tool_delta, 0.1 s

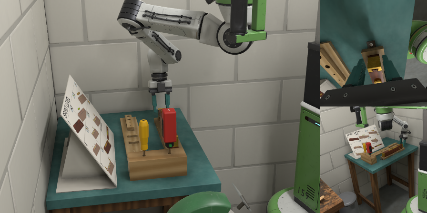R -13 688 1803, 3 98 -21, 99 0 14, 44. Base. Camera 1549, -1 35 94, 100 3 0

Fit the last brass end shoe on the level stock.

R498501490 B500500500
